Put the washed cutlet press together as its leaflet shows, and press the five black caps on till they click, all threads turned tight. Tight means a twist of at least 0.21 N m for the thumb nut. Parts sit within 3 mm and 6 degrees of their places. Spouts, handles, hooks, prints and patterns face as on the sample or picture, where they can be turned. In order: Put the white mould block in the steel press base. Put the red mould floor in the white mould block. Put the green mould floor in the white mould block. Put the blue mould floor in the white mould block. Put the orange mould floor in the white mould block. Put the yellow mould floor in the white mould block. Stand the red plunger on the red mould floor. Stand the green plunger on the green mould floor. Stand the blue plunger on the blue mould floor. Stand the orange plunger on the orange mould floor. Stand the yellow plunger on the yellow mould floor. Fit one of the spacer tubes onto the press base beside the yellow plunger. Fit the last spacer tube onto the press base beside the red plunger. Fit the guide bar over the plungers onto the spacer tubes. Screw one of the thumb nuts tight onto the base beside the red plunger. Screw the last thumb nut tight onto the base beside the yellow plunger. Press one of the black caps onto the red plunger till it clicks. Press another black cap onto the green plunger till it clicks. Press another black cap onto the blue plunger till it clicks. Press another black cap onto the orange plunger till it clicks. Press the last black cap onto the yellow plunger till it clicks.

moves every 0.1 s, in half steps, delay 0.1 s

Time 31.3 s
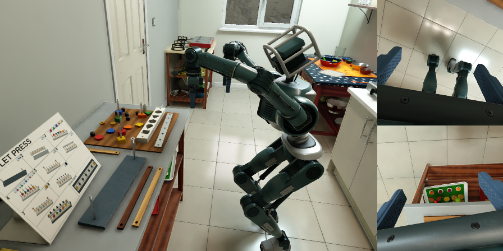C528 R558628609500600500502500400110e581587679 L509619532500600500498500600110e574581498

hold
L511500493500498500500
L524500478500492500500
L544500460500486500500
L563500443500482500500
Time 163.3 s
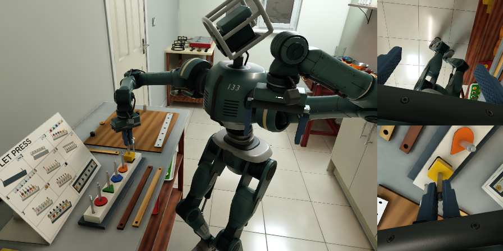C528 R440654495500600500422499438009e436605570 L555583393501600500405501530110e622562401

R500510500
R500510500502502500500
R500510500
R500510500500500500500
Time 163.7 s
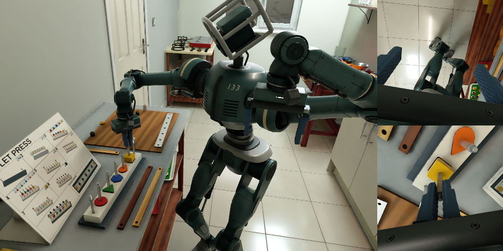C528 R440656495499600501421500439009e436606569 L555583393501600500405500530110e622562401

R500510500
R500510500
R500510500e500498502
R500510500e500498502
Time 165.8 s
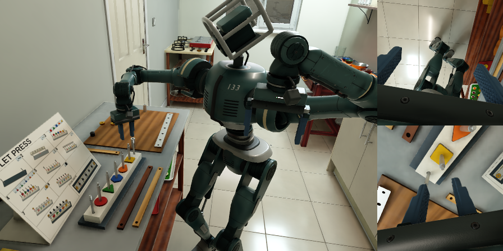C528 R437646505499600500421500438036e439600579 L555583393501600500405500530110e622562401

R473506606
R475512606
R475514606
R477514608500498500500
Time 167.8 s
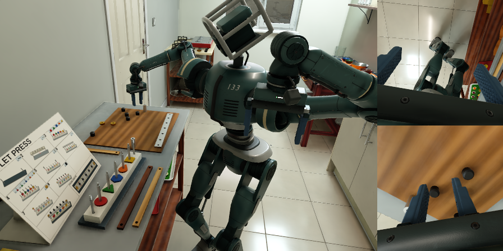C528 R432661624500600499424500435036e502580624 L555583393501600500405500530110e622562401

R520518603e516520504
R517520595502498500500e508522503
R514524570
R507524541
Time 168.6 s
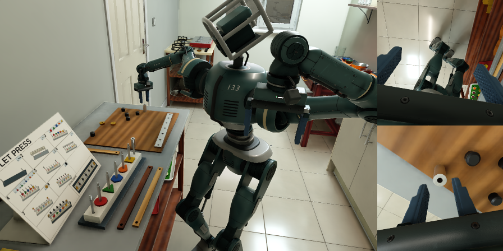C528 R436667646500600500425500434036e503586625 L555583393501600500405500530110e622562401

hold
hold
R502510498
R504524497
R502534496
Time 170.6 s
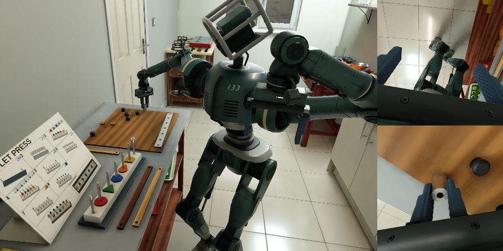C528 R437677646500600500425500434020e500590625 L555583393501600500405500530110e622562402

R501460490
R503450462e520474500
R504448432500502500500e526470499
R505456412
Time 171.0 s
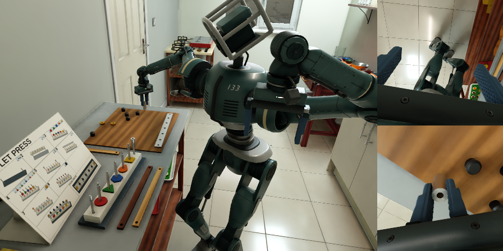C528 R437668640500600500424500435020e505584624 L555583393501600500405501530110e622562401

R506466402
R506472398
R506478396e500482496
R505480394498502500500e492488497
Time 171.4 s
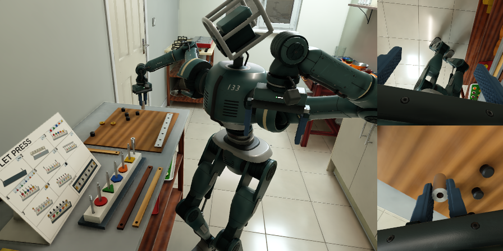C528 R438661619500600501424500435020e507578623 L555583393501600500405501530110e622562402

R505482394e486494498
R507482394
R506482396498500498500
R506482396498502498500
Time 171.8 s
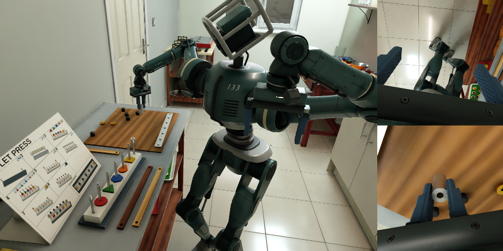C528 R439657596500600501423500436020e502576623 L555583393501600500405501530110e622562401

R504482396e452508494
R504482396e446516494
R504482396e439518491
R506482396e431518486
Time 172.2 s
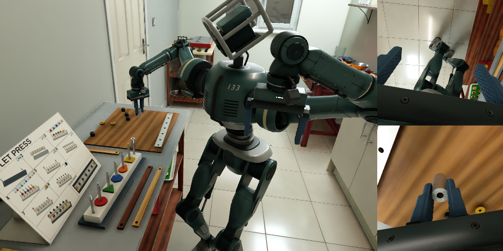C528 R439653573500600501423500436020e490578621 L555583393501600500405501530110e622562401

R506482396498502500500e420526476
R506482396
R504482396
R504482396
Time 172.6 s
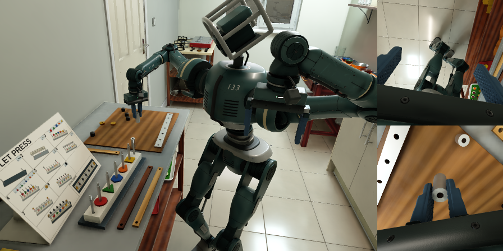C528 R441649550499600500422500437020e472585615 L555583393501600500405501530110e622562401

R504482396500502498500
R504484396
R506486396
R506488398
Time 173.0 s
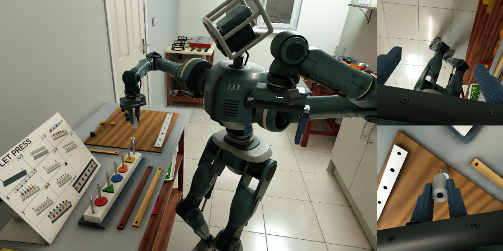C528 R441645527500600500422500438020e451595598 L555583393501600500405501530110e622562401

R505492406
R504504432
R503512458
R500510482
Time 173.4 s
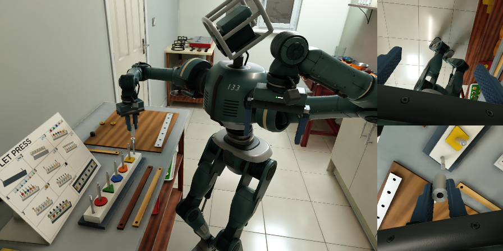C528 R442645510500600500422500438020e441602583 L555583393501600500405501530110e622562401

hold
hold
hold
R502502500
R502506500
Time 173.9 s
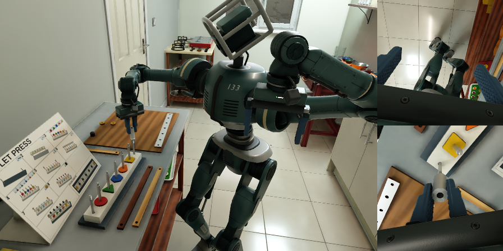C528 R442646508500600500422500438020e441602582 L555583393501600500405501530110e622562401

R500510500502500500500
R500510500
R500510500
R500510500500500502500
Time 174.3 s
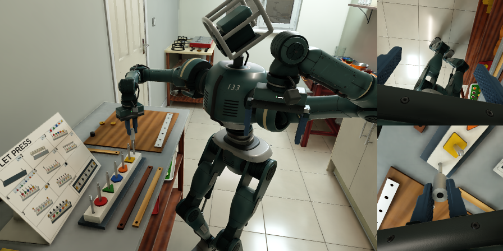C528 R442648508500600501422500438020e441603582 L555583393501600500405500530110e622562401

R500510500
R500510500
R500510500
R500510500
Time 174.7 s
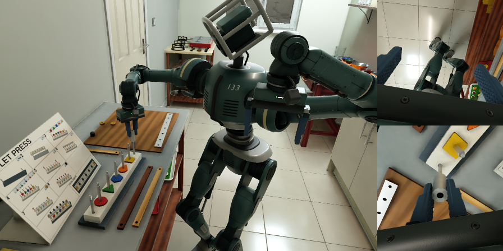C528 R442650508499600501422500438020e441603582 L555583393501600500405500530110e622562401

R500510500
R500510500
R500510500
R500510500
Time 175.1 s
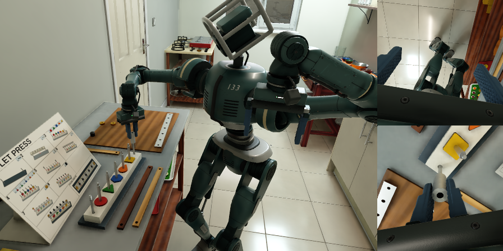C528 R442652508499600501422500438020e441604582 L555583393501600500405500530110e622562401

R500500500
hold
hold
hold
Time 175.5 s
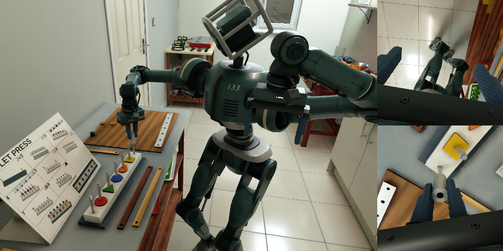C528 R442652508499600501422500438020e441604582 L555583393501600500405500530110e622562401

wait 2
R498500500
hold
R500500498
R502500498
R504500502
R501500506
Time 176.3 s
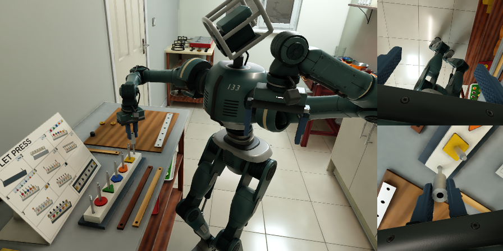C528 R442652508499600501422500438020e441604582 L555583393501600500405501530110e622562401

R500502504
R498502500
R500504498
R500504498
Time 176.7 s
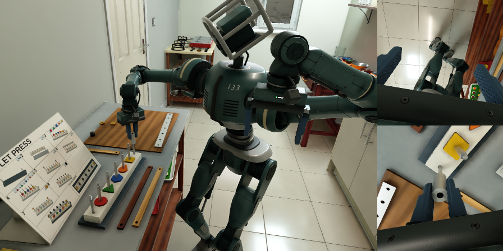C528 R442653508499600501422500438019e441604582 L555583393501600500405501530110e622562401

R500504500
hold
hold
hold
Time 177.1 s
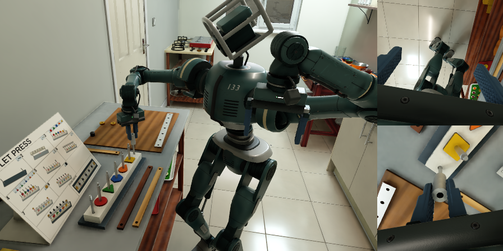C528 R442653508499600501422500438019e441604582 L555583393501600500405501530110e622562401

R500512500
R500528500
R500542500
R500546500
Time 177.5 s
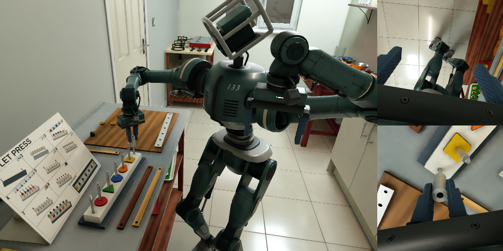C528 R442659508499600501422500438019e441605582 L555583393501600500405500530110e622562401

R500542500
R500532500
R500522500
R500516500500500500511
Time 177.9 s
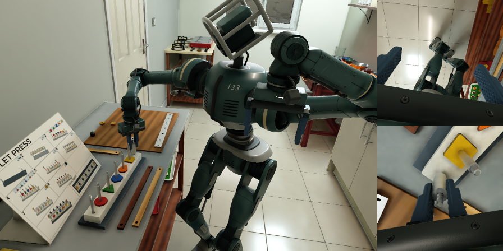C528 R442666508499600501422500438019e442608582 L555583393501600500405500530110e622562401

hold
hold
hold
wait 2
R500486500
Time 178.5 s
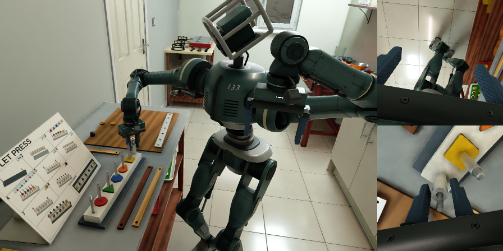C528 R442667508499600501422500438030e442608582 L555583393501600500405500530110e622562401

R500468502
R500448502
R500436500
R500430500
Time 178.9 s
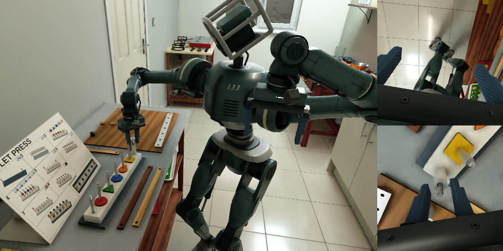C528 R442657508499600501422500438030e442605583 L555583393501600500405500530110e622562401

R500434500
R500448500
R500464498
R500482500
